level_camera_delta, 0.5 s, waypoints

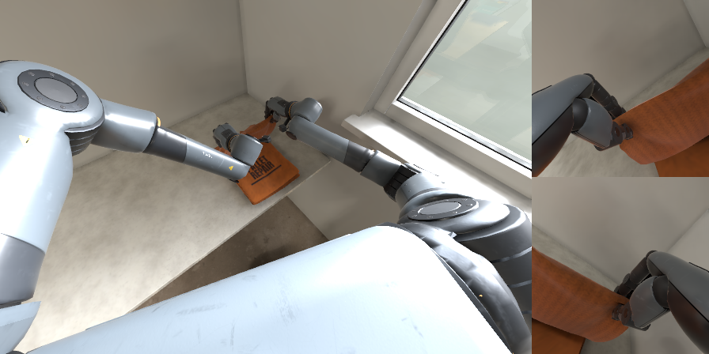R 12 507 613, -28 90 33, -56 -44 71, 2, tips 12 32 123, 24 49 124, 6 52 125, -13 48 121. L -149 510 478, -26 91 33, 57 42 -71, 2, tips 19 -34 124, 24 -53 126, 6 -52 125, -13 -48 121. Base. Head -18 58. Camera 731, 0 85 53, 100 0 0

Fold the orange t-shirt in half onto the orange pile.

R529541466503500503498t511541479i498476487m500486492r501494497 L528540467503500503498t504459478i498529485m500512493r500500500 B500500500
